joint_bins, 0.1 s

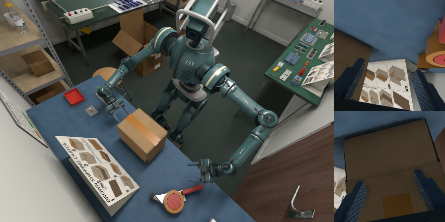R joints 46 26 -47 73 -79 74 107, 511 -46 114, -11 83 -55, -99 -13 0, 70. L joints 61 93 -89 90 -29 43 92, 424 464 127, 53 -55 -65, 71 70 -1, 70. Torso joints 429. Base. Camera 740 477 1019, -44 -36 -82, -75 65 11

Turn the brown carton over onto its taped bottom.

128 128 128 128 128 128 128 162 128 119 131 126 125 136 123 162 128 128 128 128
